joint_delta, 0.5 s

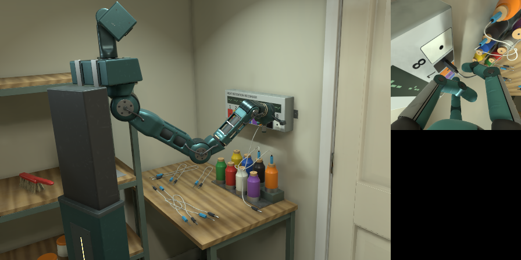R joints 41 47 86 35 -62 -159, 660 -288 385, 73 35 -59, -63 67 -38, 33, tips 0 29 106, 19 11 151, -19 11 151. Torso joints 716. Base. Camera -727 -948 755, 77 59 -25, 60 -80 -5

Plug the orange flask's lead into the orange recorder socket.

R514504515509479503497t500500501i498499501m502498501 B500500500
